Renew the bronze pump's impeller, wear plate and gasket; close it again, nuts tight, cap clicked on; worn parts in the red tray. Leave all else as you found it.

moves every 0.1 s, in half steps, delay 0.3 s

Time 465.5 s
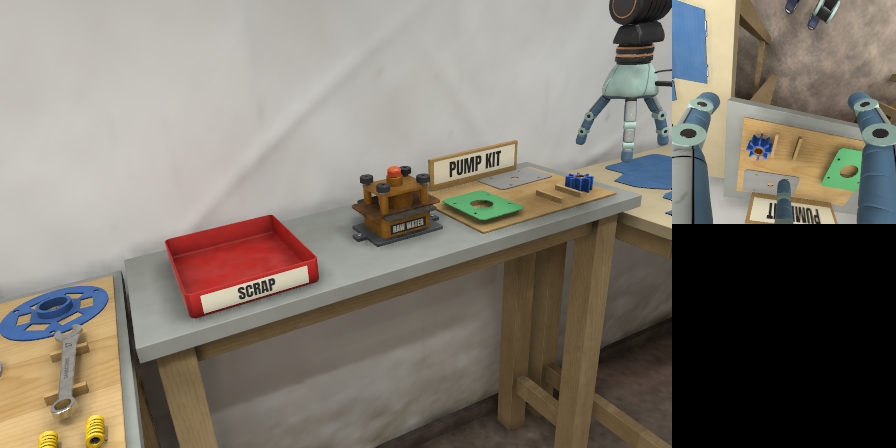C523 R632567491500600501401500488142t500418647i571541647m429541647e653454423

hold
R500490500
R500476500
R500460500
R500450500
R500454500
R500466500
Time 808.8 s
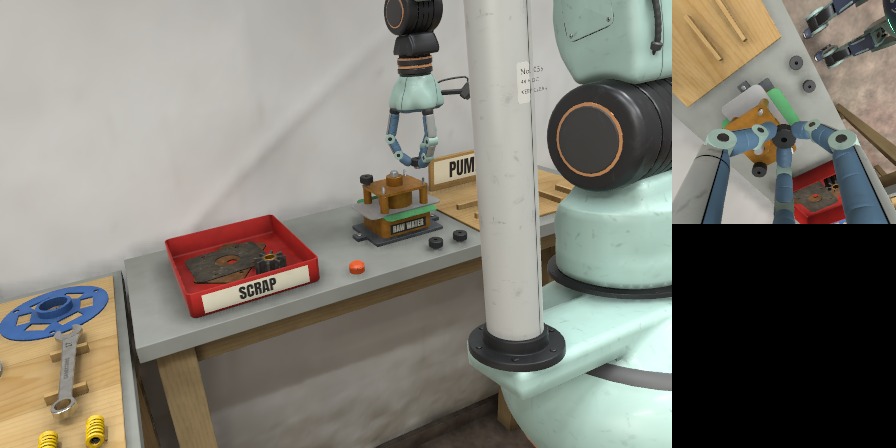C523 R533562480500600500445500417019t500483646i515509646m484509646e565446419

R508514519500440500500
R507522513500462500500
R501530506
R500526500
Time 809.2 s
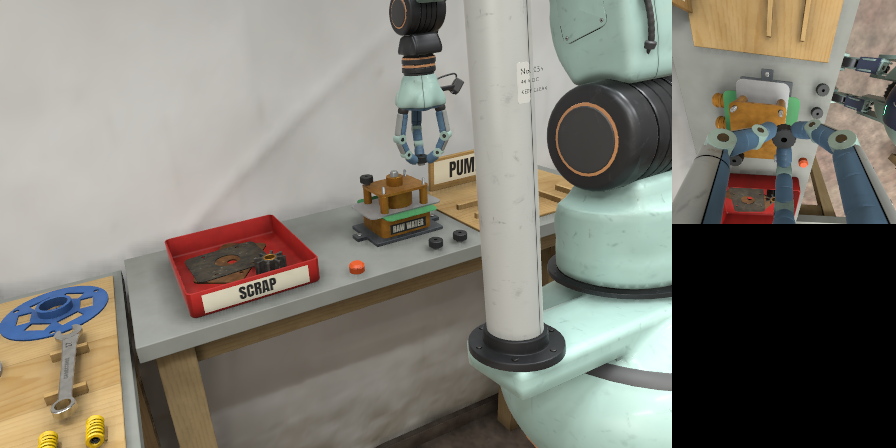C523 R535563486500600500506500400019t500483646i515509646m484509646e564447423

R500512498
hold
hold
R500500500500498500500
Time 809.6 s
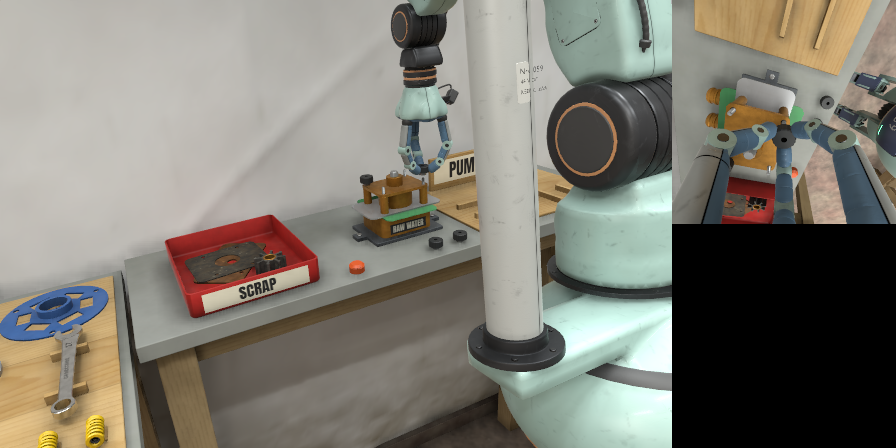C523 R536568487500600500518500402019t500483646i515509646m484509646e563449427

hold
hold
hold
R500502502
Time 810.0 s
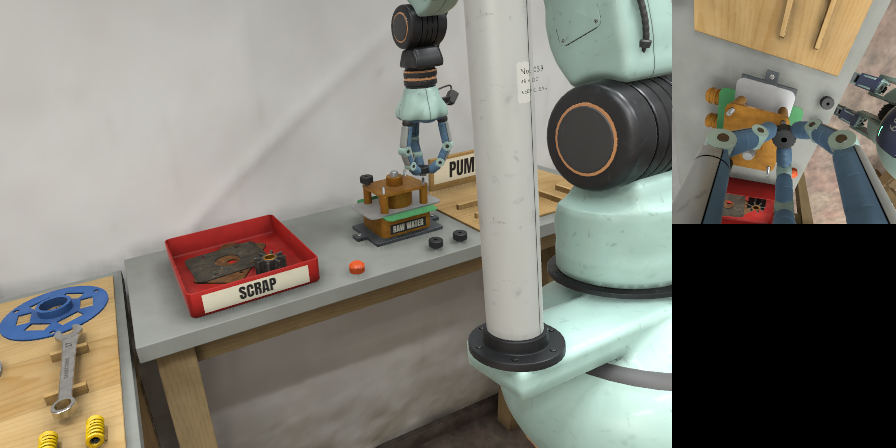C523 R536568487500600500518500402019t500483646i515509646m484509646e563449427

R500504502
R500508500
R500510498
R500510500
R498510500
R498512500
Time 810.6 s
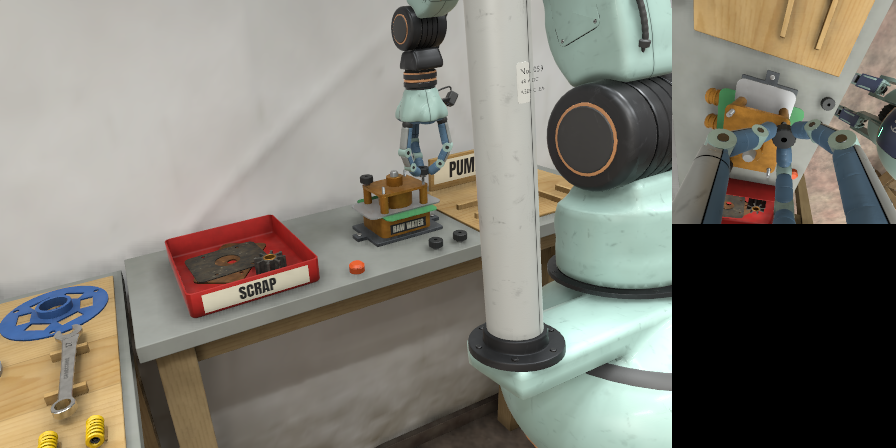C523 R536569487500600500518500402019t500483646i515509646m484509646e562450428

R500508500
R500504500
hold
hold
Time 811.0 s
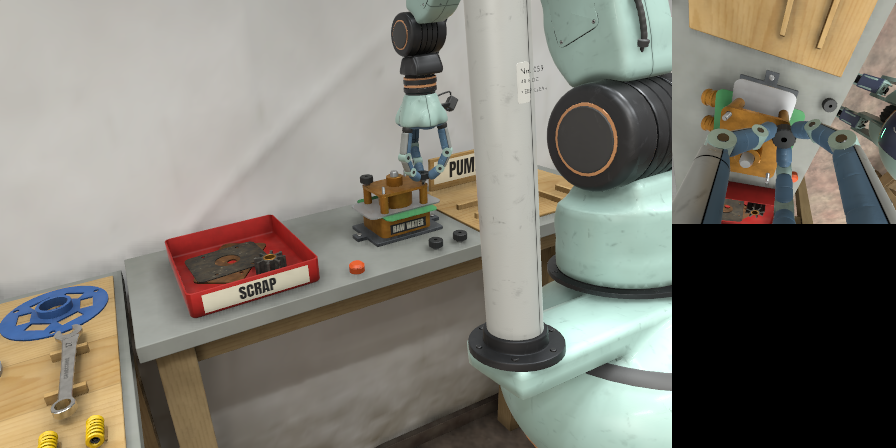C523 R536572487500600500518500402019t500483646i515509646m485509646e562450429

R498502500500516500500
R498502500500534500500
R498502500500556500500m521486486
R498502500500576500500
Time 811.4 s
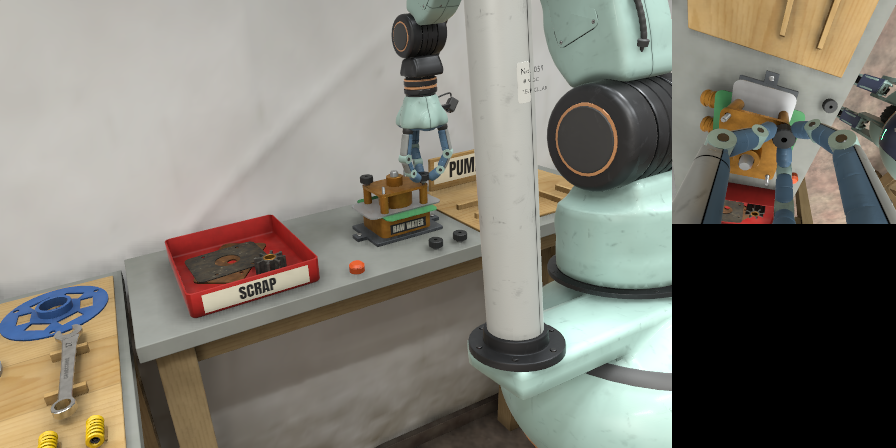C523 R536572487500600500517500401019t500483646i515509646m485509646e562450429

R498502500500596500500
R498502500500610500500
R498502500500616500500
R498502500500618500500
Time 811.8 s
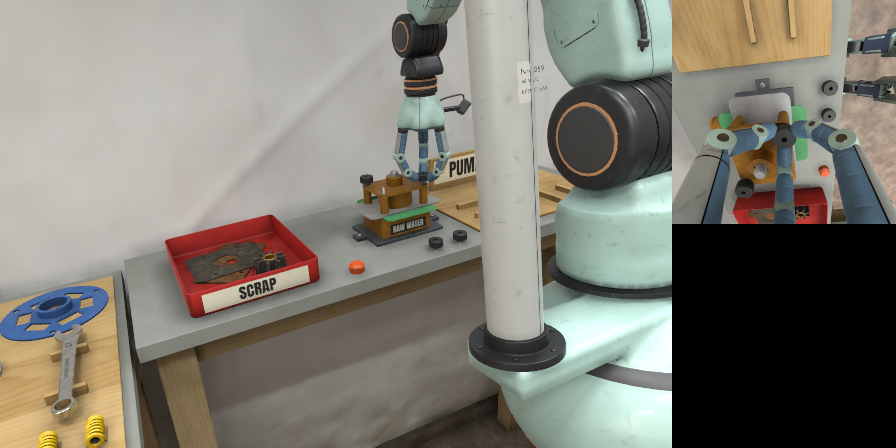C523 R536572487500600500470500405019t500483646i516508646m485509646e562450429

R498502500500616498500
R498502500500616498500
R498502502500618500500
R498502502500620500500
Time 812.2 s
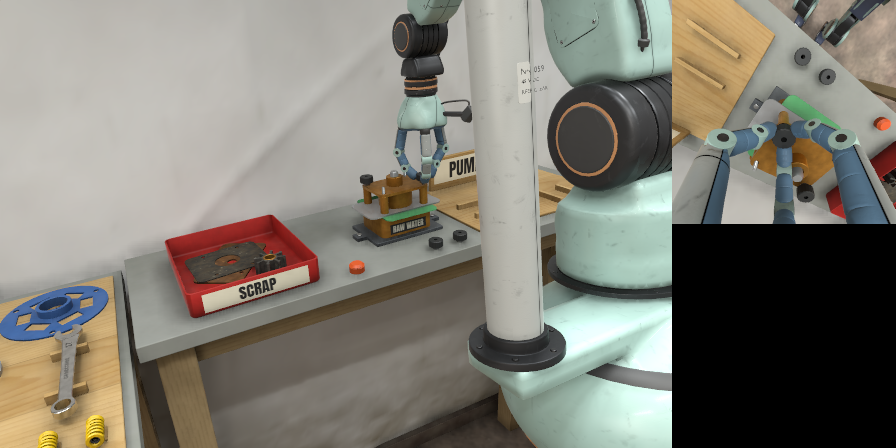C523 R536572487500600501408500460019t500483646i515508646m485509646e562450429

R498502500500616500500
R500502500500616500500
R500502502500618500500
R498500502500618500500
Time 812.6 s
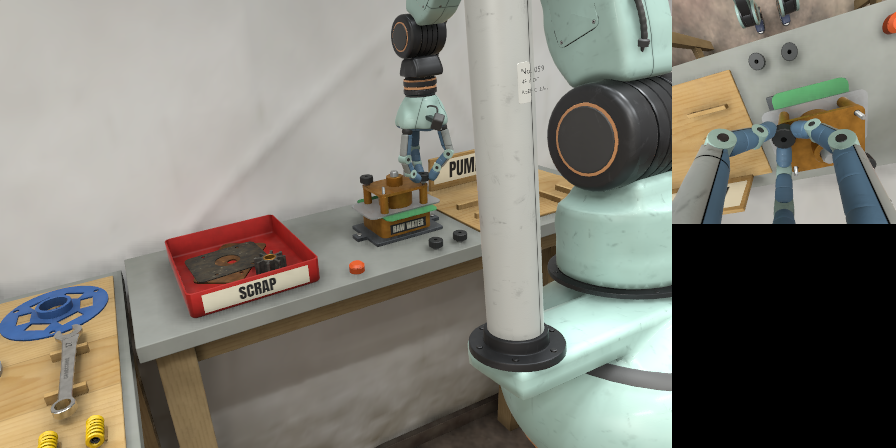C523 R536572487500600500411500545019t500482646i515508646m485509646e561450429

R500500500500616500500
R500502500500616498500
R498502500500616498500
R500500500500616500500
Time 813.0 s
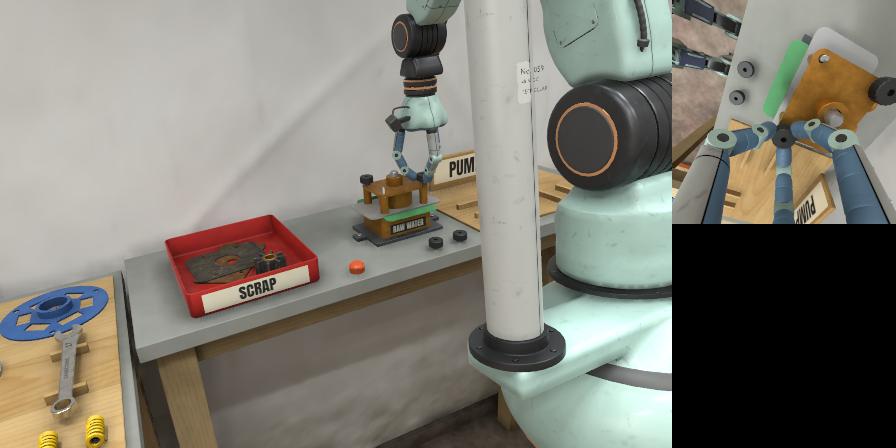C523 R536572487500600500477500597019t500483646i515508646m485509646e562450429

R500500500500616500500
R500502500500618498500
R500502500500614498500
R498500500500614498500i476488485m521485486
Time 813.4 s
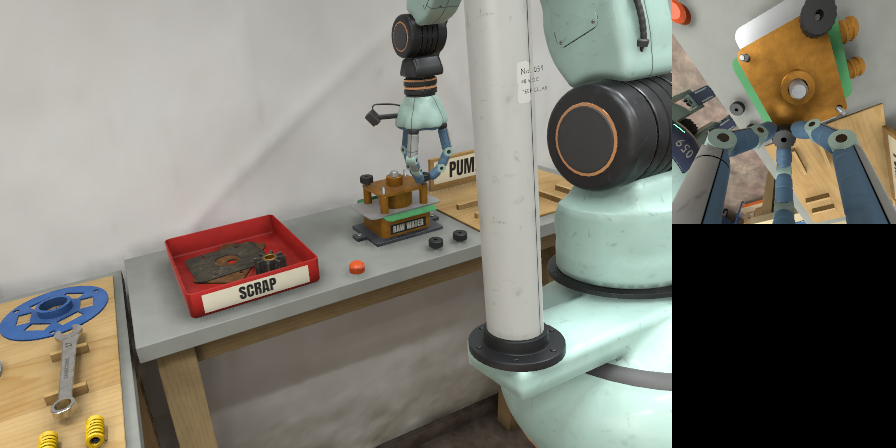C523 R536572487500600500560500580019t500483646i515508646m485509646e562450429

R500500500500618498500
R500502500500616500500
R498500500500616500500
R498500500500612498500
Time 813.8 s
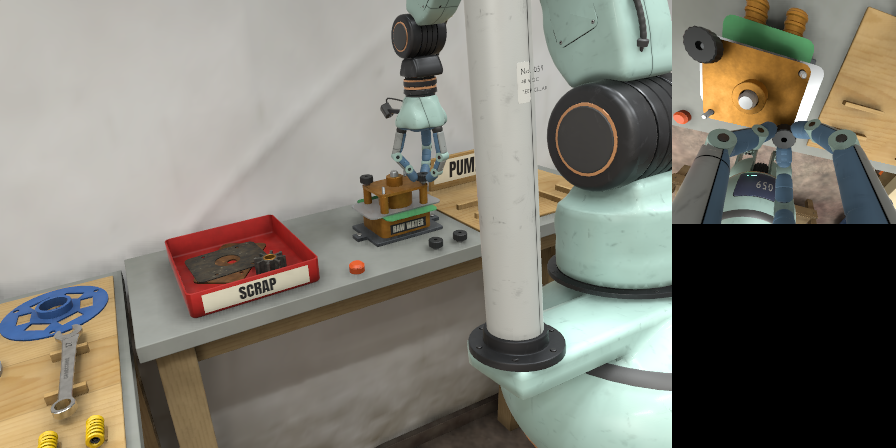C523 R536572487500600500600500506019t500483646i515509646m484509646e561450430

R498500500500588498500
R498500500500558498500
R498500500500530500500
hold
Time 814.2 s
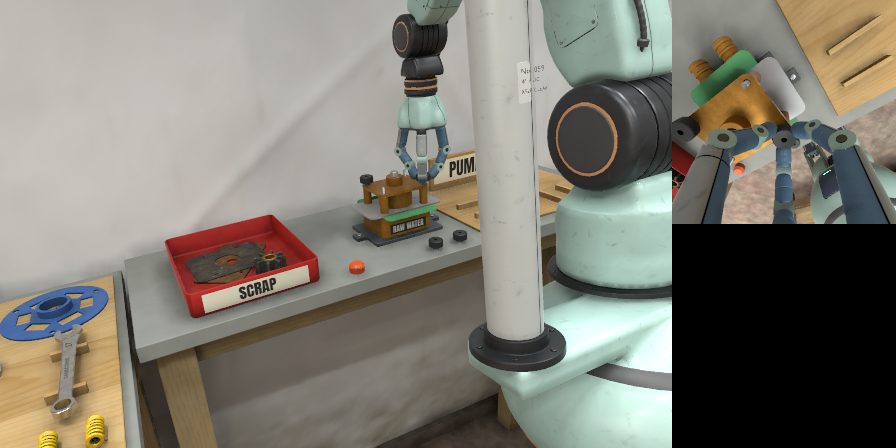C523 R536572488500600500571500430019t500483646i515509646m484509646e562450430

hold
R498500500500494500500t500514493i482490489m517489490
R498500500500488500500t500505498i494496497m506496497
R498500500500466500500t500499500i501500500m499501500
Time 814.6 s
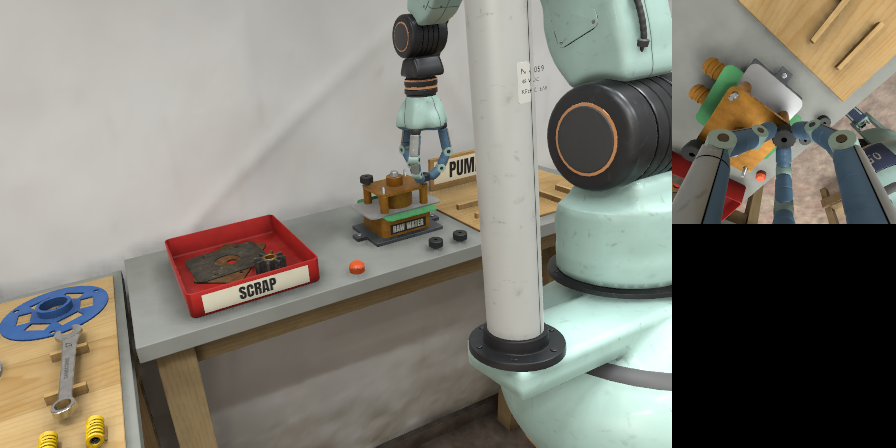C523 R536572488500600500556500417019t500483646i515509646m484509646e562450429

R498500500500442500500t500497500i503501500m497502500
R498502500500412500500t500495500i504502500m496502500
R500502500500392502500
R500500500500384502500m499501500
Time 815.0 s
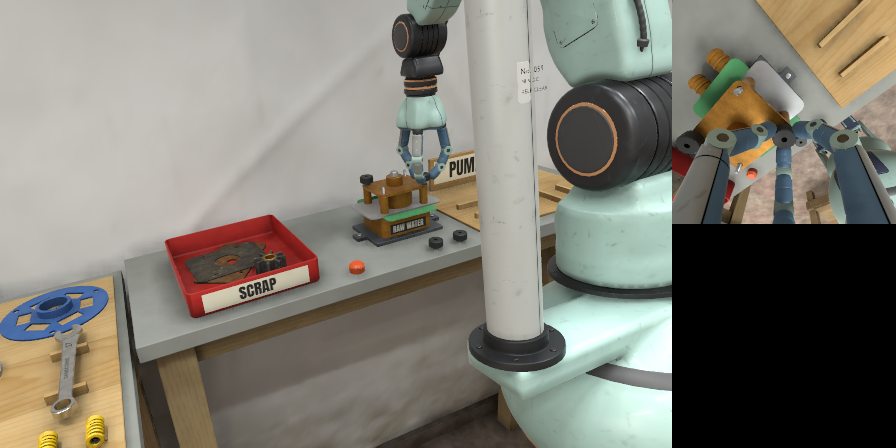C523 R536572488500600500570500429022t500482646i516510647m483510646e562450429

R500500500500382500500i502501500m499501500
R500500500500380500500t500499500
R500500500500380502500
R500500500500382502500t500499500
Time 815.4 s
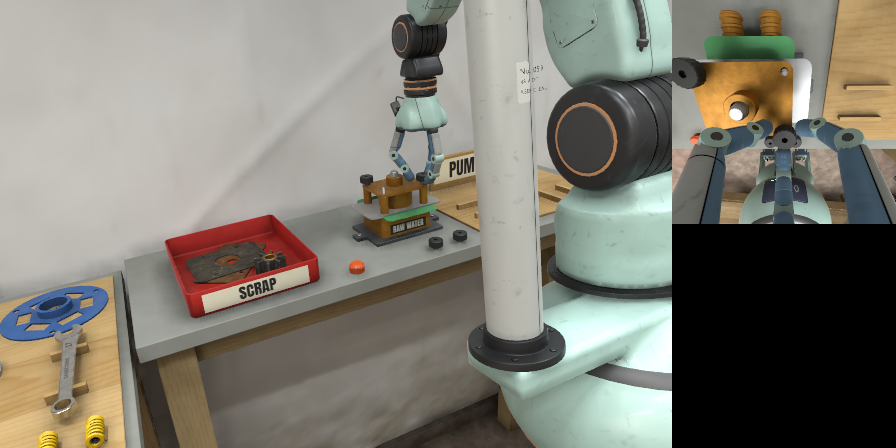C523 R536572487500600500600500501030t500477646i520512647m480511646e561450429

R500500500500382500500
R500500500500380500500
R500500500498380502500
R500500500498380502500
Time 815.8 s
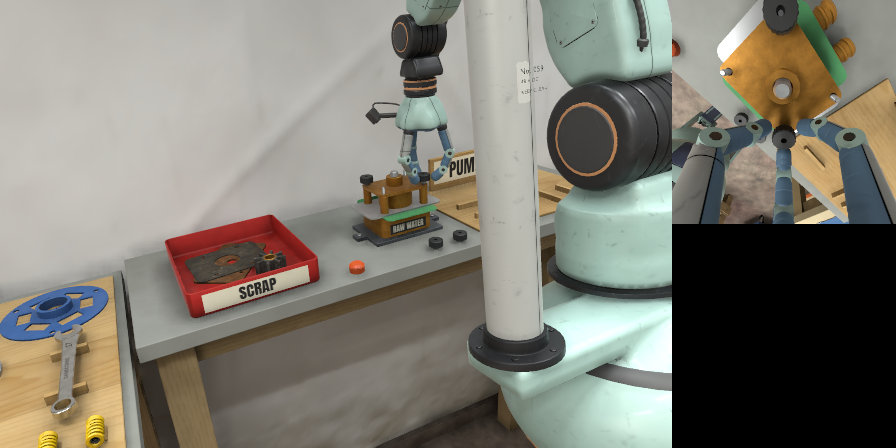C523 R536572487500600500562500578032t500476646i521512647m479512646e561450429

R500500500500382500500
R500500500502380500500
R500500500500380502500
R500500500498380502500
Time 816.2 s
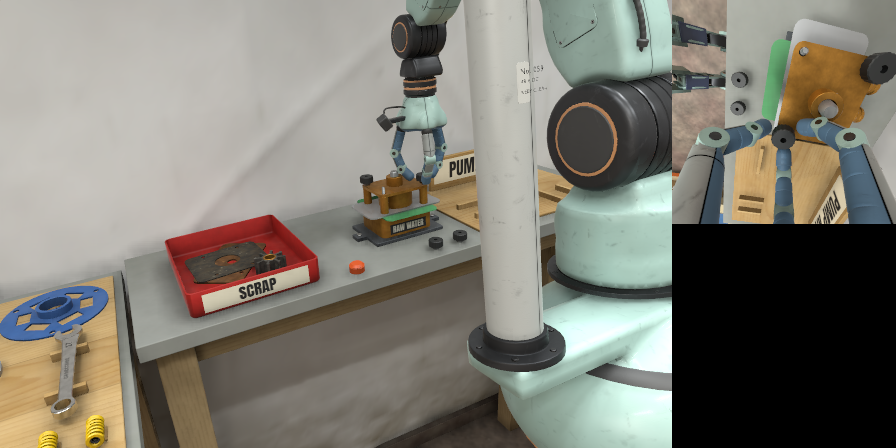C523 R536572487500600500478500598032t500476646i521512647m479512646e561450430

R500500500500380500500
R500500500500382500500
R500500500500380502500
R500500500500380502500
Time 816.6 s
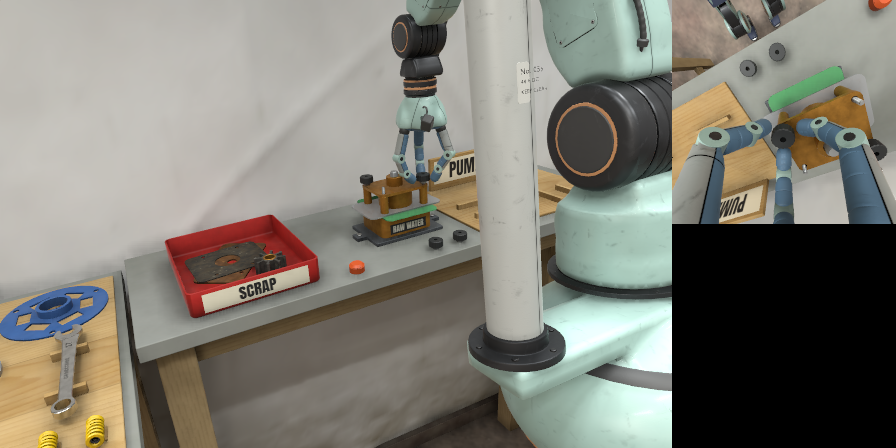C523 R536572487500600500410500543032t500476646i521512646m479512646e561450430

R500500500500380500500
R500500500500380500500
R500500500500382502500
R500500500500382502500
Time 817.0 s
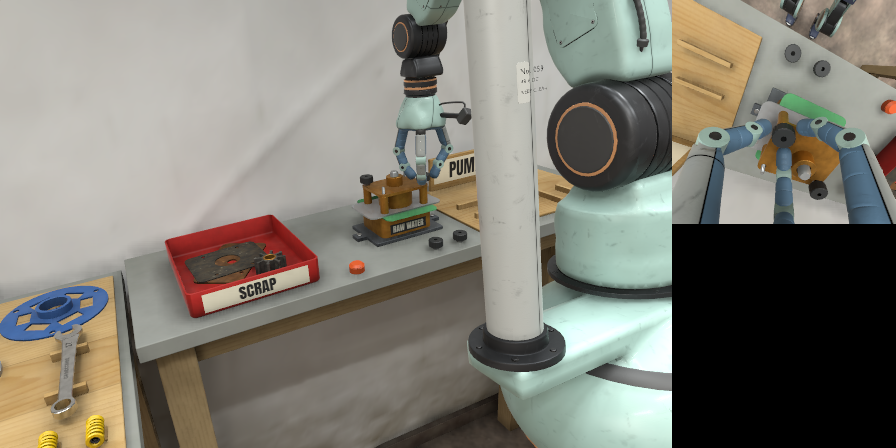C523 R536572487500600500410500456032t500476646i521512646m479512646e562450429

R500500500500386500500
R500500500500412500500
R500500500500440502500
R500500500500470502500
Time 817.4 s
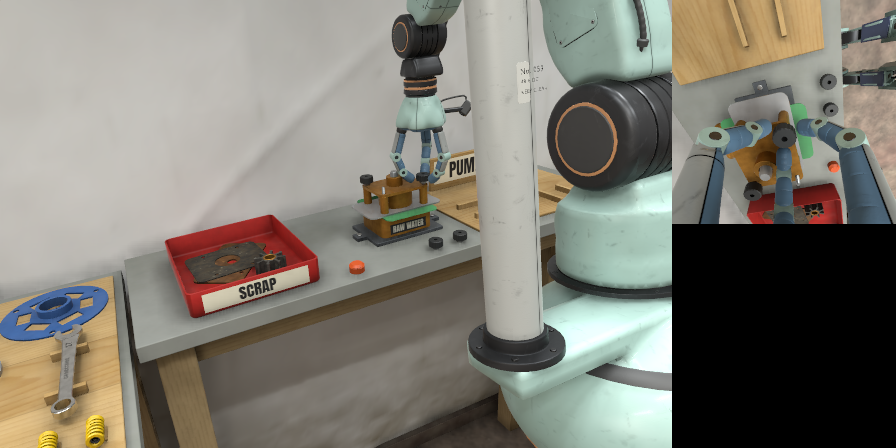C523 R536572487500600500477500403032t500476646i521512646m479512646e562450430

hold
hold
R500500500500502500500t500504500i496497500m504498500
R500500500500508498500
